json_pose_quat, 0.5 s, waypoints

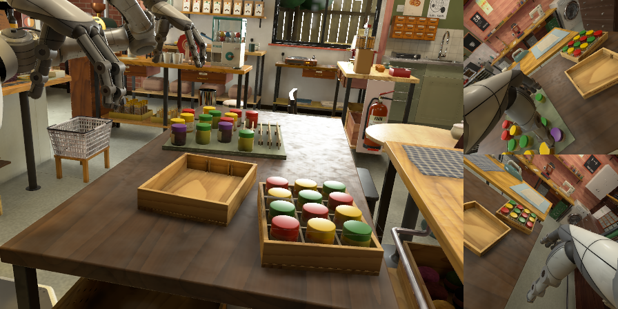R 611 -300 255, 0 1 -100, 100 0 0, 104, tips 9 -10 133, 25 112 135, 6 113 135, -11 113 131. L 585 210 260, 0 1 -100, -100 0 0, 104, tips 9 10 133, 25 -112 135, 6 -113 135, -11 -113 131. Base. Camera 932 -808 365, -17 93 -32, 98 20 6
{"right": {"position": [0.611, -0.300, 0.255], "rotation": [0.001, -0.708, -0.707, -0.003], "gripper": 0.104, "thumb": [0.009, -0.010, 0.133], "index": [0.025, 0.112, 0.135], "middle": [0.006, 0.113, 0.135], "ring": [-0.011, 0.113, 0.131]}, "left": {"position": [0.585, 0.210, 0.260], "rotation": [0.004, -0.707, 0.708, 0.001], "gripper": 0.104, "thumb": [0.009, 0.010, 0.133], "index": [0.025, -0.112, 0.135], "middle": [0.006, -0.113, 0.135], "ring": [-0.011, -0.113, 0.131]}, "base": [0.000, 0.000, 0.000]}

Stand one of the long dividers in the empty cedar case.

{"right": {"position": [0.617, -0.290, 0.253], "rotation": [0.001, -0.707, -0.707, 0.002]}, "left": {"position": [0.591, 0.219, 0.254], "rotation": [-0.002, -0.707, 0.707, 0.001]}, "base": [-0.002, -0.002, -0.004]}
